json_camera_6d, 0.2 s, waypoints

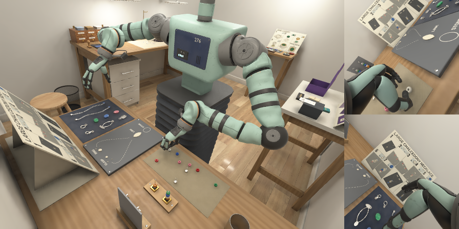R -319 -134 765, -10 81 57, -69 36 -63, 81, tips 13 -10 103, 18 89 104, 3 90 105. L -10 147 771, -10 81 57, 79 -28 55, 13, tips 14 -21 90, 14 -58 91, 6 -36 62. Base. Camera 582, 10 -81 -57
{"right": {"position": [-0.319, -0.134, 0.765], "rotation": [0.721, 0.458, -0.520, -0.686, 0.361, -0.632], "gripper": 0.081, "thumb": [0.013, -0.010, 0.103], "index": [0.018, 0.089, 0.104], "middle": [0.003, 0.090, 0.105]}, "left": {"position": [-0.010, 0.147, 0.771], "rotation": [-0.607, -0.506, 0.613, 0.788, -0.284, 0.546], "gripper": 0.013, "thumb": [0.014, -0.021, 0.090], "index": [0.014, -0.058, 0.091], "middle": [0.006, -0.036, 0.062]}, "base": [0.000, 0.000, 0.000]}

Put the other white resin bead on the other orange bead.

{"right": {"position": [-0.319, -0.134, 0.765], "rotation": [0.721, 0.459, -0.520, -0.686, 0.362, -0.632], "gripper": 0.081, "thumb": [0.013, -0.010, 0.103], "index": [0.018, 0.089, 0.104], "middle": [0.003, 0.090, 0.105]}, "left": {"position": [-0.012, 0.161, 0.781], "rotation": [-0.607, -0.506, 0.613, 0.788, -0.284, 0.546], "gripper": 0.014, "thumb": [0.014, -0.020, 0.090], "index": [0.014, -0.057, 0.092], "middle": [0.006, -0.036, 0.062]}, "base": [0.000, 0.000, 0.000]}
